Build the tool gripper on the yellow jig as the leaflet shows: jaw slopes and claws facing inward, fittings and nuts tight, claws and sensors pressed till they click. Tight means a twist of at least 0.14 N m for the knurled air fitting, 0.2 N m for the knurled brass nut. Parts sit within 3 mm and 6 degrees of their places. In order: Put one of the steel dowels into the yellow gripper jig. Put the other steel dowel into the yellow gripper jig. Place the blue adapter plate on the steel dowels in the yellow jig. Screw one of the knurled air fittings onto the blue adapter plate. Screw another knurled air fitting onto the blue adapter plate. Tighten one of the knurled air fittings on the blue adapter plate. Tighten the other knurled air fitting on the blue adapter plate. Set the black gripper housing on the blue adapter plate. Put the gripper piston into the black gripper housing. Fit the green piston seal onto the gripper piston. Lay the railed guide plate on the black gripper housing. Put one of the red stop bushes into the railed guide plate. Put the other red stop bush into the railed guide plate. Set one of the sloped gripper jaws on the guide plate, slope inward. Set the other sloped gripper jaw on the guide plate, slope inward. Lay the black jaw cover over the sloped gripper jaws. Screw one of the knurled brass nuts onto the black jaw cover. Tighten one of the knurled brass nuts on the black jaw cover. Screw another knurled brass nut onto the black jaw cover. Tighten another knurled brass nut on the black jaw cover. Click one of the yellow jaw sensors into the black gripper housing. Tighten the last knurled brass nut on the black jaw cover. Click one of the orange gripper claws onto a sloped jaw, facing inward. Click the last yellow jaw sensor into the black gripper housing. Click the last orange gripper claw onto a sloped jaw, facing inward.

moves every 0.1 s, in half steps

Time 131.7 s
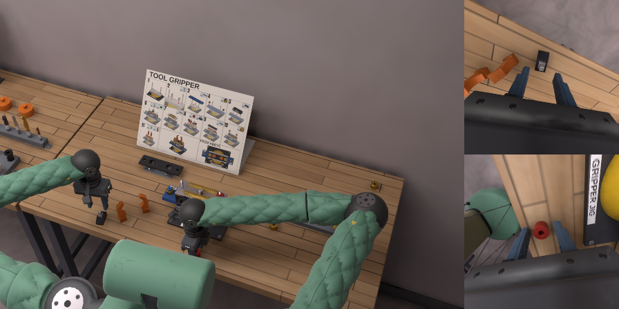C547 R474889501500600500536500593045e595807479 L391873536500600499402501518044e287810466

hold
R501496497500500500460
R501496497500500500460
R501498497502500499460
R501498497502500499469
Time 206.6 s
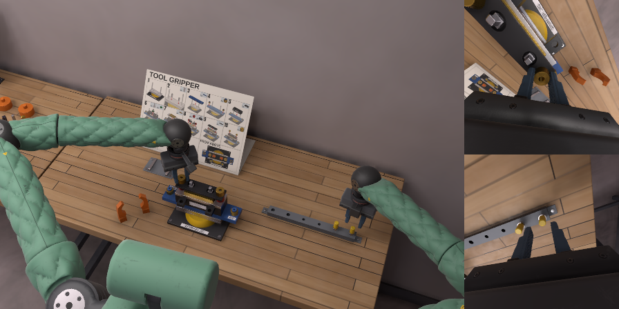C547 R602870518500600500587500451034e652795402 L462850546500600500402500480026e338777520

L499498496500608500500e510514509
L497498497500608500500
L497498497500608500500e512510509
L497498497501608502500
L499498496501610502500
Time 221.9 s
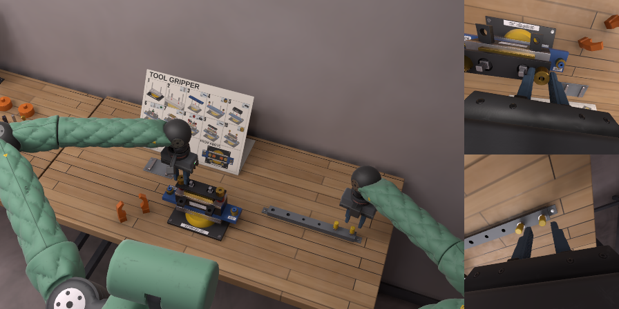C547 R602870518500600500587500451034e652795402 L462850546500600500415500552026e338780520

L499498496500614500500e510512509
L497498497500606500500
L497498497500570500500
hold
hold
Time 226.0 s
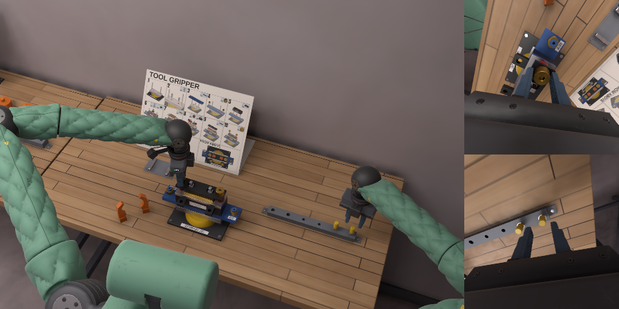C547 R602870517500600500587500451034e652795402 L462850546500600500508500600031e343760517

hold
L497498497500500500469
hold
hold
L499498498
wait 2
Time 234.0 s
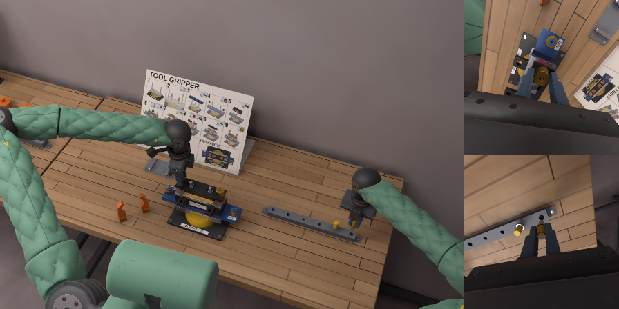C547 R602872517500600500587500450014e652795402 L462850546500600500517500599026e342761517

hold
L499498496500524500500
L499498496500564500500
L499498496500592500500e506516511
L499498496500602500500
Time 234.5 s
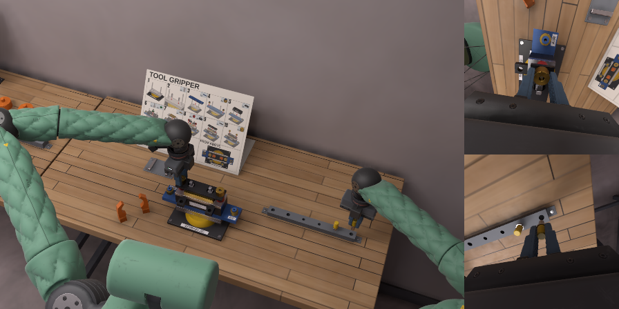C547 R602872517500600500587500450014e652795402 L462850546500600500553500585026e342763517

L499498496500604500500
L499498496500604500500e507520513
L499498496500604500500
R499496498 L499498496500602500500e508516510
L499498496500604500500
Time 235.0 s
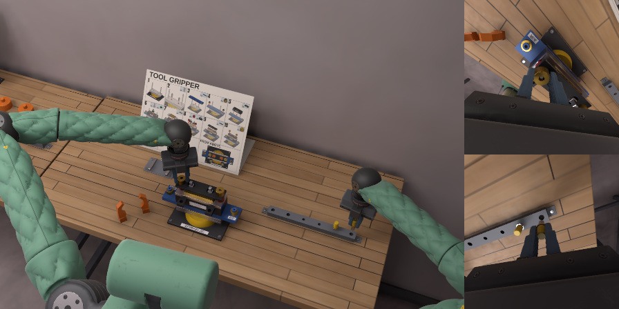C547 R602871517500600500587500450014e652795402 L462850546500600500600500508026e341768518

L499498496500604500500e506518511
L499498496500602500500
L499498496500606500500e506516511
L497498497500602500500
L497498497500604500500e508514510
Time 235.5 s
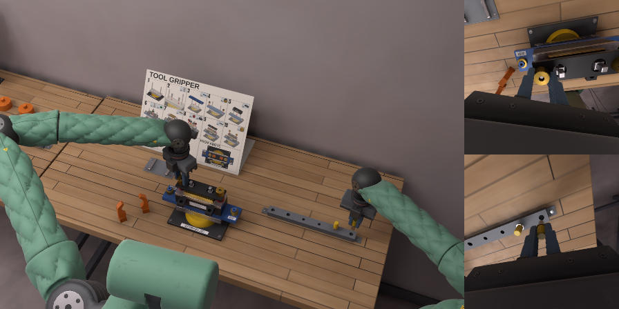C547 R602871517500600500587500450014e652795402 L462850546500600500566500425026e340772519

L497498497500600500500
L497498497500594500500
L499498496500584500500e510512509
L499498498500572500500
L499498498500568500500
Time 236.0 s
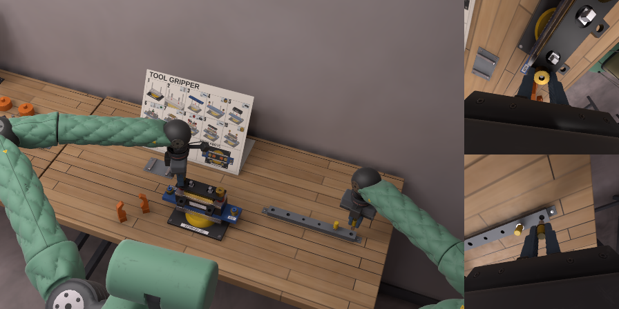C547 R602871517500600500587500450014e652795402 L461850546500600500494500400026e339774520

L501498497500564500500
L501498496500562500500e509504507
L499498496500556500500
L499498496500542500500
L499498496500522500500
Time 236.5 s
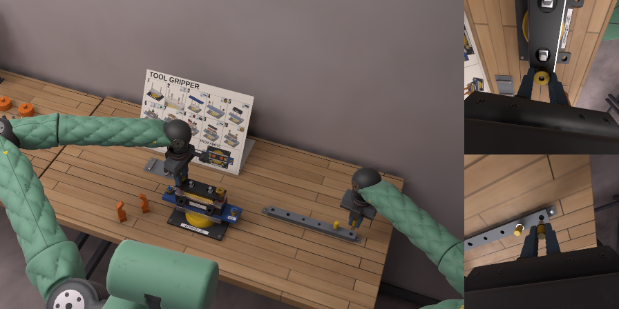C547 R602871517500600500587500450014e652795402 L462850546500600500447500415026e339776520

hold
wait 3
R499496498
R501496497
hold
hold
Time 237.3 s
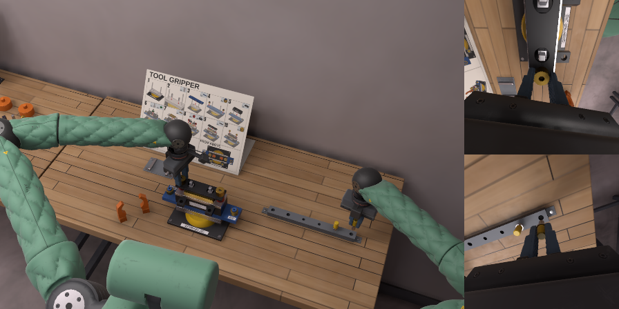C547 R603871517500600500587500450014e653795402 L462850546500600500444500417026e339776520

hold
R473488495499498498500 L497498497500500500510
R445478490 L497498497500500500505
R418466485500498500500
R404460481498496501500
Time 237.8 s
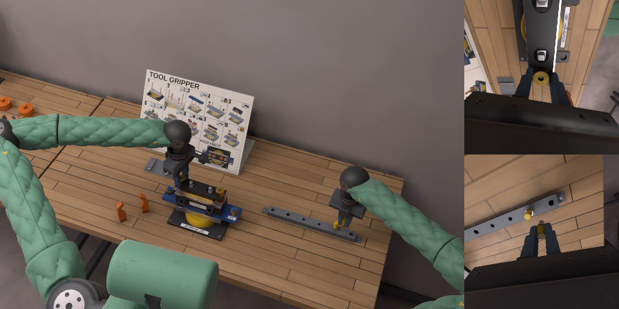C547 R590867515500600500587500451014e652794404 L461850546500600500444500417031e339776520

R396458482e481478549
R394458483500496500500e478474552 L500492500
R397460484500496500500e478478552 L500470500
R393460485501496502500e471476561 L497446497500498500500
R395462486499496503500 L480452497500486500500
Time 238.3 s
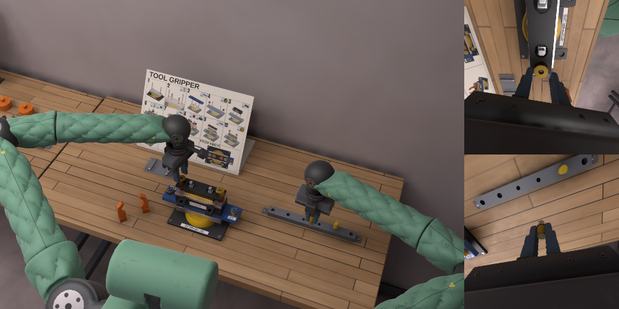C547 R563857511500600500589500455014e647787415 L461844546500600500446500416031e338774519

R392462490 L461472497500472500503
R390464497500496500500 L448498497500462500500
R388468502500496500500 L444512499500460500500
R389472506500496500500e446476585 L444520499500460500500e465518479
R393472509500496500500e441476585 L446520498500460500500e467516478
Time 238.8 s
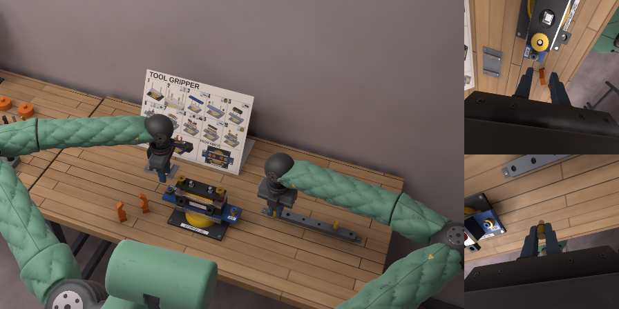C547 R534849512501600500591499458014e635780434 L447846546500600500477500403034e327777512

R397476514500496500500e439480584 L450518497500462500500
R393478517501496502500e431486586 L450520497500460500500
R394480523501496502500e427490586 L448518497500460500500
R397482526501496502500e423492583 L448518497501462502500
R396484529500496500500 L447524495501462502500
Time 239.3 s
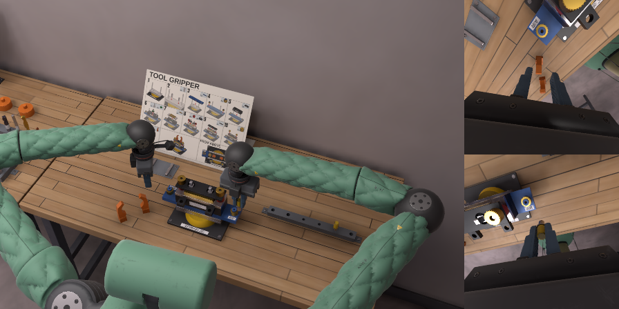C547 R506844518501600499592499461014e617774455 L433852546500600500513500401034e316783503

R396486529500496500500 L452534496500464500500
R397496528500496500500 L467546497500476500500
R409510526 L489550498500490500500
R448532514501498502500 L501532497
R482546502 L503510497
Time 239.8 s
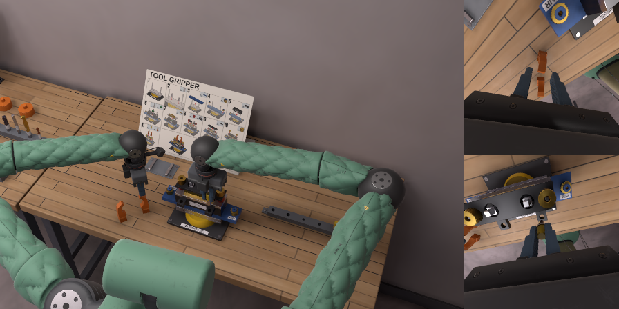C547 R484848524501600499593499464014e598774472 L427862546500600499527499404034e311789500

R503532497
R502508495
hold
hold
hold
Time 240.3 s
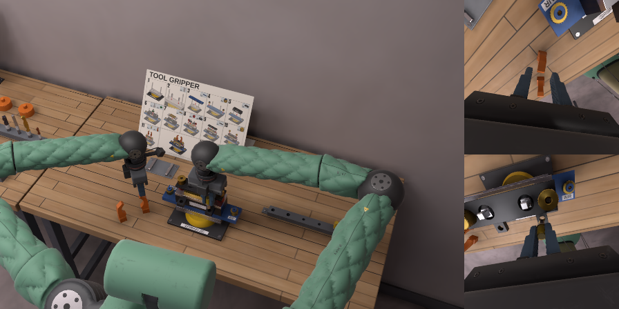C547 R484851524501600499593499464014e598777473 L427862545500600500527500404034e311789500

hold
R506498498 L505496496
L507496495
R505496496
L503496497
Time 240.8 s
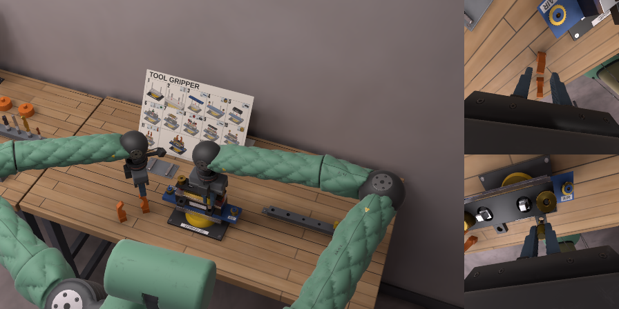C547 R485851524500600499593499464014e599777473 L428862545500600500527500404034e311789500

hold
hold
R499508498503500501500
R499518496e496508506 L501500497
R501518496502500499500e492510507 L499520498e508498510
R501512497 L499542498
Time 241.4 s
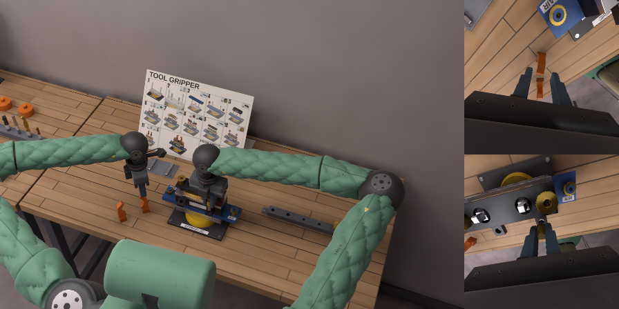C547 R485854524500600500593500464014e598777473 L428864545500600500527500404034e312789500

R501516497 L499556498
R501520497 L501564497
R501520497 L501562497503500501500
R501516497 L501558497
R501512497 L501542496e512508515
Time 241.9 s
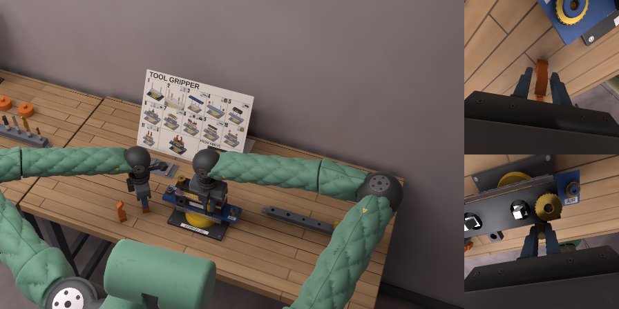C547 R485859524501600500593500464014e598780474 L428881545500600500527500404034e313794503

R501510497 L501524497e510502511
R501514497 L499510498e510500509
R501518497
R501518497 L500496500500500500466
hold
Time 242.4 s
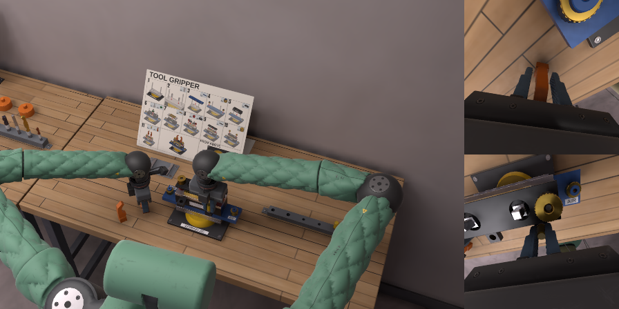C547 R485860524501600501593500464014e598781474 L428884545500600501527501404034e314794504

hold
hold
L501496497
hold
R501516497 L501494497
R501506497 L501480497
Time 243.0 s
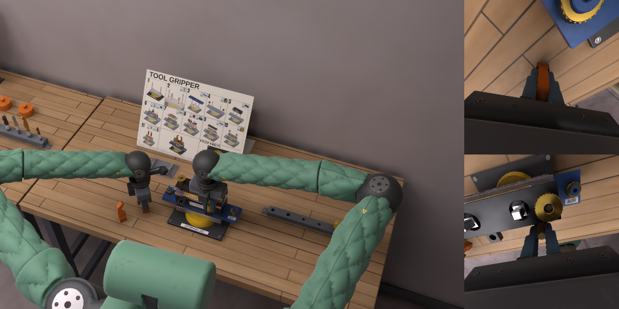C547 R485860524501600501593500464014e598781474 L428884545500600500527500404016e314794504

R501496497 L501466497
R501494497 L501460497
L501462497
L501476496
hold
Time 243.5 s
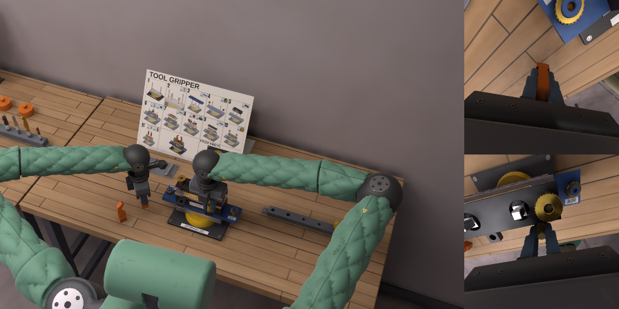C547 R485860524500600501593500464014e598781474 L428877545500600500527500404016e313792502

L501496497
hold
R501494497500500500510 L501496497
hold
hold
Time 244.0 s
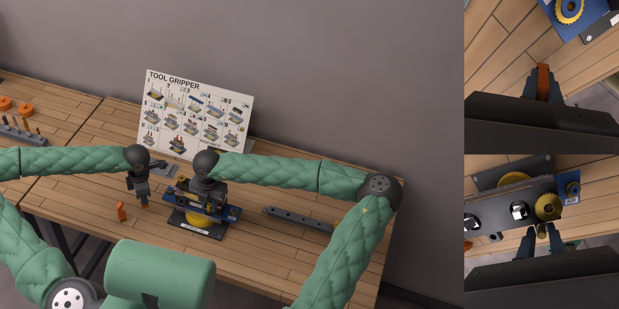C547 R485859524501600501593500464024e598781474 L428877545500600500527500404016e313792502

hold
R501494497 L505494496
R501472497 L517478488500506500500
R505448496 L534458475500512500500
R522432496 L552436462500518500500e535466528
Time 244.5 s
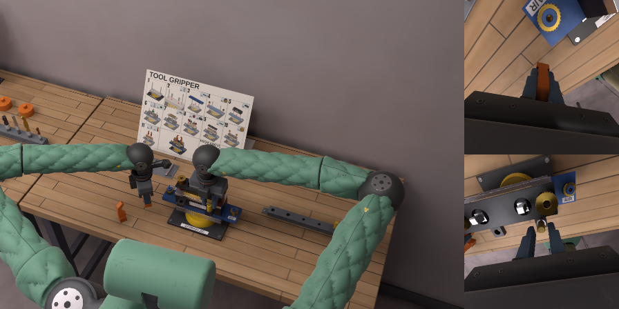C547 R485853524501600501593500464024e599778473 L432871542500600500522500402016e314791504

R545430497 L565422456500522500500e546458534
R575454495 L574416457500524500500e554454538
R596482495 L575420460498524501500e557456539
R607502496 L576422469498524501500e563452539
R607504498500500500509 L578422474500526500500e569450539
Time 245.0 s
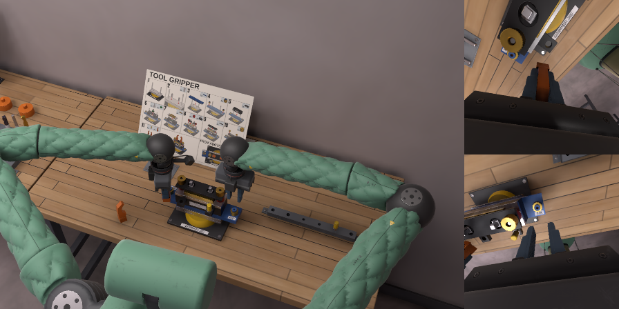C547 R508846524500600501593500464024e613775460 L452851533500600500500500400016e327778512

R607508496 L582424481499528498500e575450539
R606510494 L587428488499528498500
R607514496e556522442 L592432501500528500500
R609516495e551522441 L596440514500530500500
R609518495e551526439 L599454522500530500500
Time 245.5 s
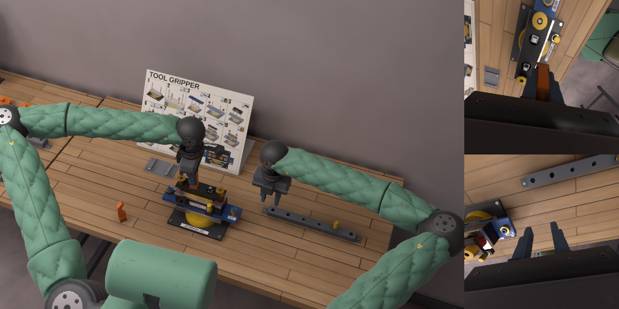C547 R536850523500600501593500464033e630779443 L475834534500600500473500404016e348765522

R609520495e547528441 L591472523500528500500
R605518497e540526445 L556508514500516500500
R603518497e538528446 L518536504
R602518495e534528447 L499534498
R602518495e532528448 L495510498501500497500
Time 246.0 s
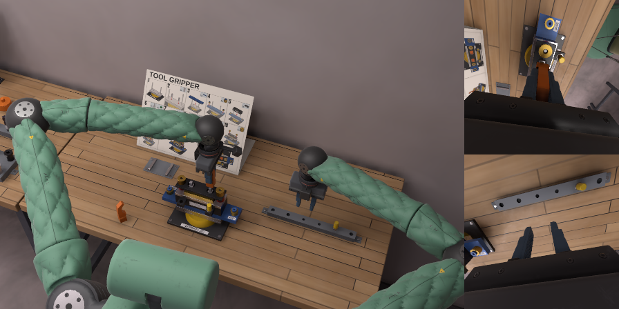C547 R564855523500600501593500464033e642785426 L486838536500600500464500407016e361764527

R607520496e527526452 L497500497
R605524497e523526458
R597530497e519524464
R584542498
R552550498
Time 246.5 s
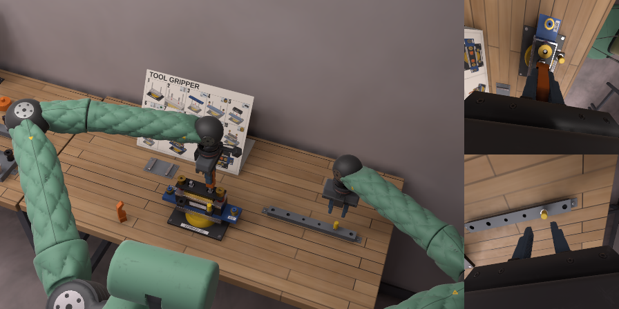C547 R589865522500600500593500464033e649791412 L486838536500600500464500407016e360765527

R516550498
R497530499
hold
hold
hold
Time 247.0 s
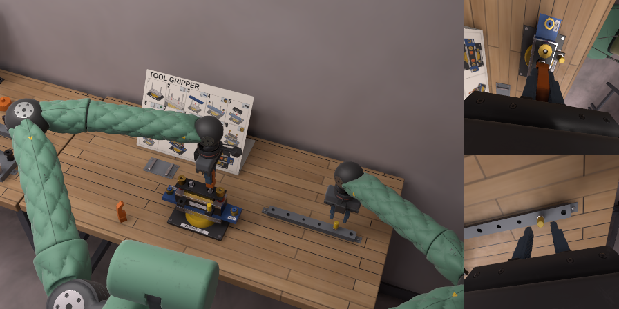C547 R590870522500600501593500464033e649795411 L486838536500600500464500407016e360765527

hold
hold
R496496499 L497498499
R494496500 L495498498
hold
L496496499
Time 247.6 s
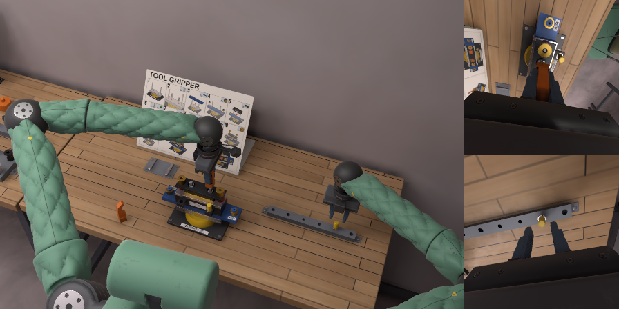C547 R589870523500600501593500464033e649795412 L485838536500600500464500407016e360765527

hold
hold
R497514499 L499508498
R497532499 L499516498
R499544498498502501500 L499516498
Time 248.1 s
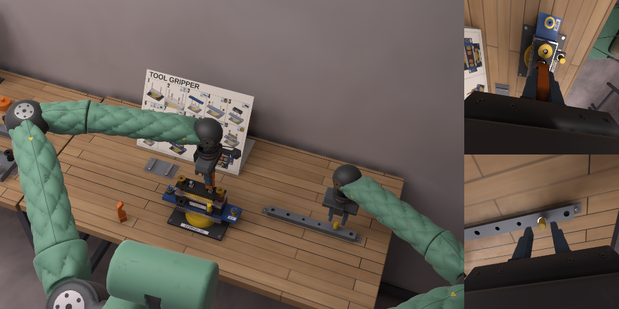C547 R589875523500600500593500464033e649796412 L485840536500600500464500407016e360766528

R499542498 L499512498
R499532498500500500500 L499514498
R499518498e495506515 L499516498
R499506498 L497516499
R497498499500500500467 L497512499e513506508
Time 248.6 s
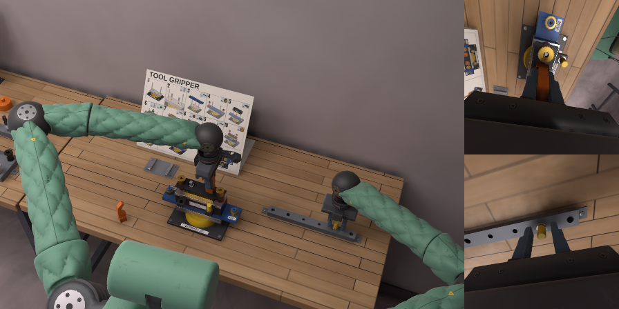C547 R590882522500600500593500463033e649799414 L485845537500600500464500407016e361768529

L497510499
L499510498
R499500498 L499516498
L499520498
hold
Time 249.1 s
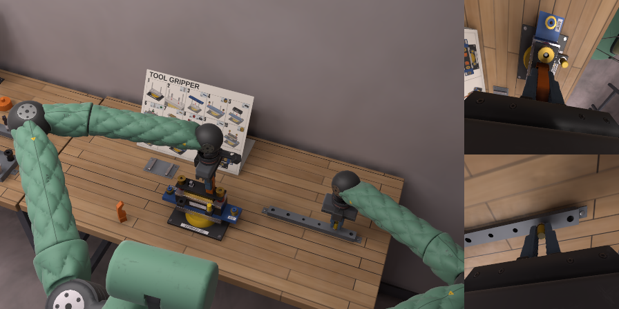C547 R589882522500600500593500463014e649798414 L485845536500600500464500407016e361768529

L497518499
L497512499
R497496499 L497506499
R499480498 L497498499
R499460498 L497492499
R497446499
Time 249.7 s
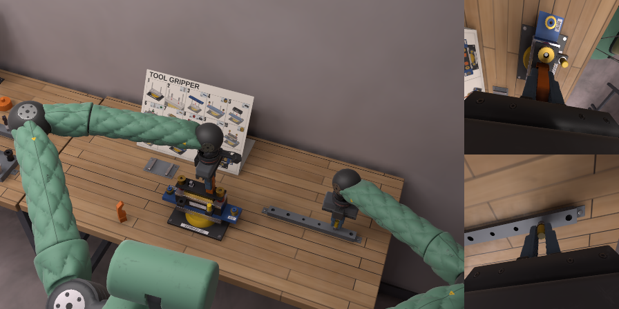C547 R590878522500600500593500463014e649797413 L485845537500600499464499407016e361768529

R497446497 L497492497502500499500
R497464497
L499492498
R499496498 L499492498
hold
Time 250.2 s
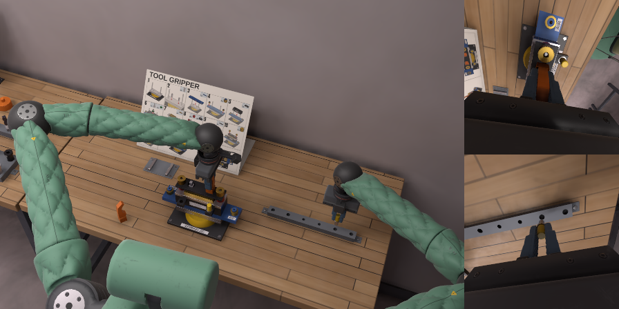C547 R589871522500600500593500463014e649795412 L485845536500600500464500407016e361768529

hold
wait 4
L499492498500500500510
L499492498500500500508
hold
hold
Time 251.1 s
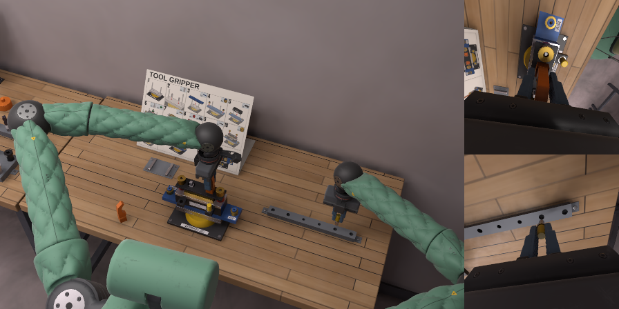C547 R590871522500600500593500463014e649795412 L485844536500600500464500407025e361767529

R485492495 L497486499
R462480488 L497462499
R434468483 L497436499e506478494
R413458476 L497420497e507470491
R399452472 L488418496500498500500e498472488
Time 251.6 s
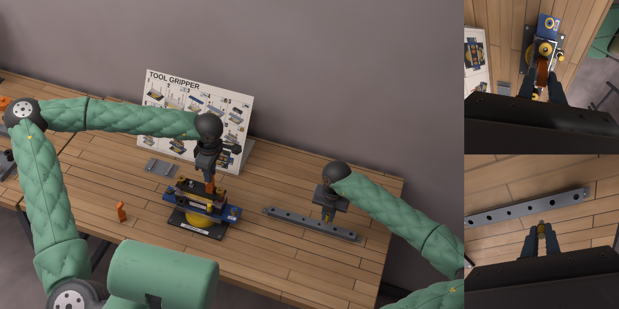C547 R577866519500600500593500463014e648792415 L485833536500600500464500407024e360762526

R397450473 L471426497500492500500
R395452474 L445454501500482500510
R396452476e470472553 L417500500500474500500
R394452476500500500500e465468557 L400532500500468500500
R393454481e464472560 L397540498500466500500
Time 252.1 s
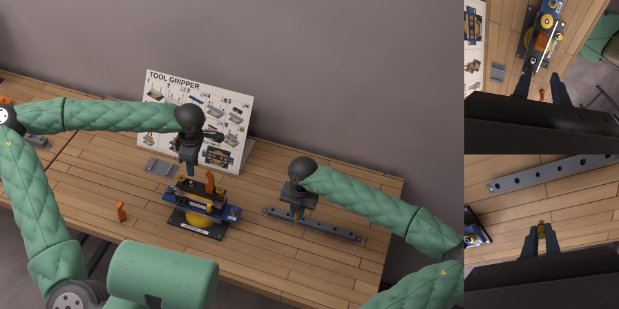C547 R551854513500600500593500463014e641784426 L470826536500600500480500402034e345763519

R391458486e457474569 L397540498500466500500
R391460492e448474576 L399542498500468500500
R390466497e442478580 L401542497501468502500
R393472502e436484582 L403540496501468502500
R390474512e428480585 L401540497500466500500
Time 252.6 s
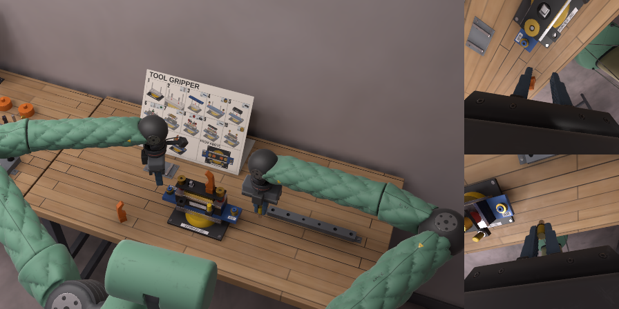C547 R522845511501600500593499463014e628776444 L443838536500600500510500401034e321776506

R390478518 L399538498500466500500
R390482524 L399540496501466502500
R394490531 L401540497501466502500e435558438
R397494539 L408544497500468500500e441556436
R400496540 L416552496500472500500
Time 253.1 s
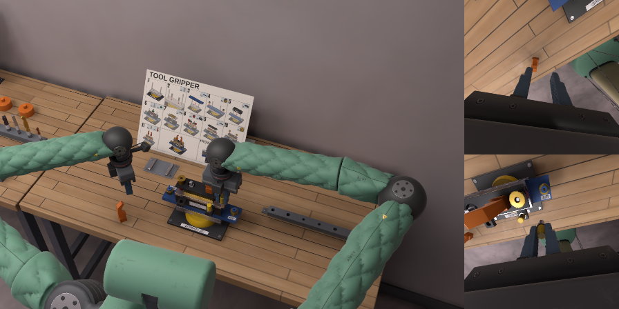C547 R493841519500600500593499463014e606771465 L416850536500600500540500409034e300792487

R400496542 L439558496501480502500
R398496543 L471558497501490502500
R403504543 L497540497
R407514542e400514559 L503518497
R426530531
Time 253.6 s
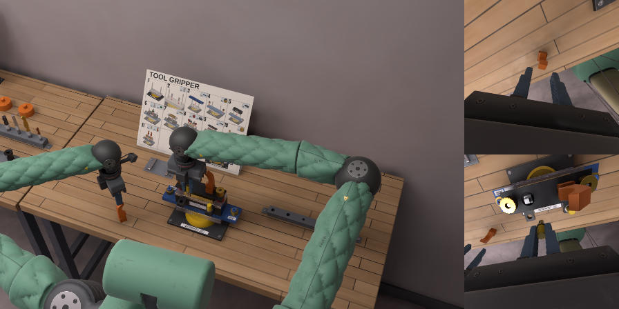C547 R466843531500600499593499463014e581772482 L408862536500600500549500413034e295800481

R462544513
R492544501
R505520496
hold
hold
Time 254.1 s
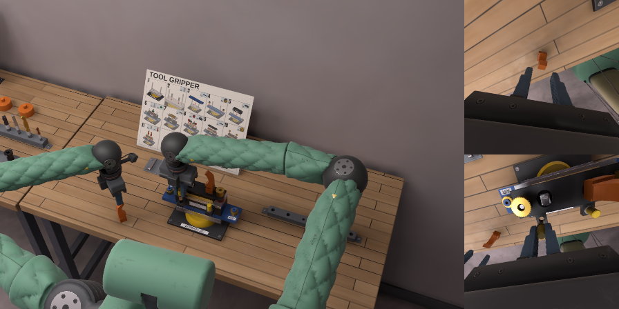C547 R461851533500600500593500463014e577776485 L409862536500600500549500413034e295800481

hold
R499508498
R501516497502500499500 L501500497
R503518497 L503518497
R503512497 L503540497
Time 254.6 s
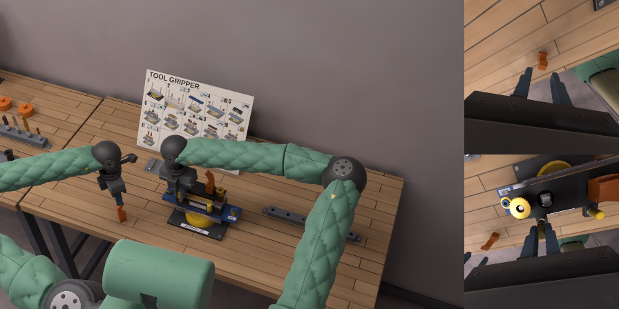C547 R461854533501600501593500463014e577777485 L408864536500600500549500413034e295800481

R501516497 L501556497
R499522498 L501564497
R499522498 L499564498
R501516497 L501556497
R501512496 L501542497499498498500
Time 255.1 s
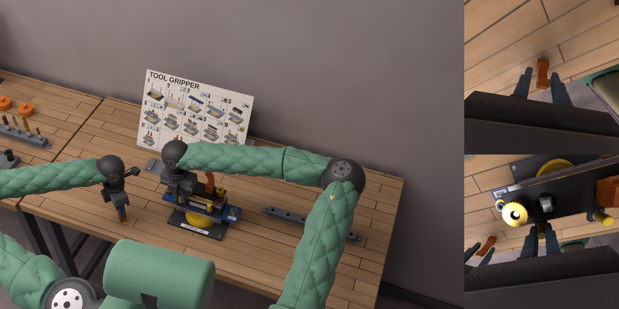C547 R461859533501600501593500463014e576780486 L409880536500600500549500413034e297803483

R501510496 L501524497
R501516496 L501510497500500500500
R501520497
R499520496
L499498498500500500466
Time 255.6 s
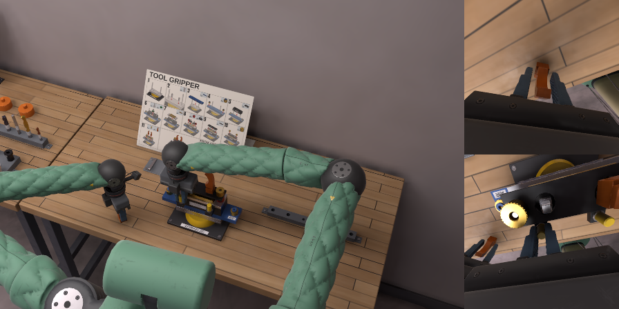C547 R461860533501600501593500463014e576780486 L409884536500600500549500413034e297803484

hold
hold
hold
hold
hold
R499516496 L502492499
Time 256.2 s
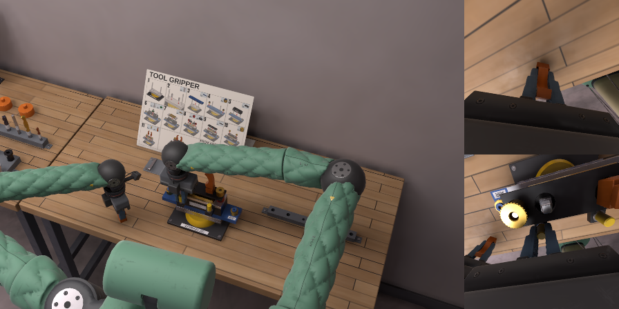C547 R461860533501600501593500463014e576781486 L409884536500600500549500413016e297803484

R499506496 L502480499
R499496496 L501466497
R499494496 L501460496
L501462496
L501474497
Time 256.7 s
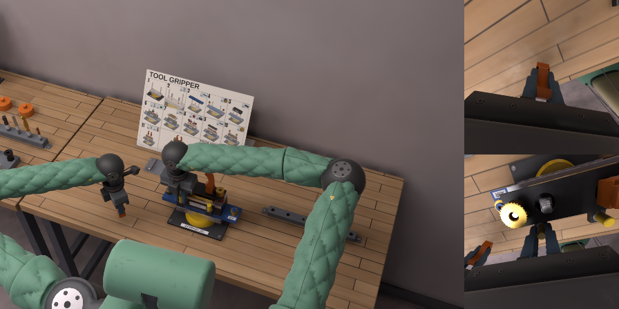C547 R461860533501600501593500463014e576780486 L409877536500600500549500413016e296803482

L501488497
hold
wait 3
L502496495
hold
L503496497
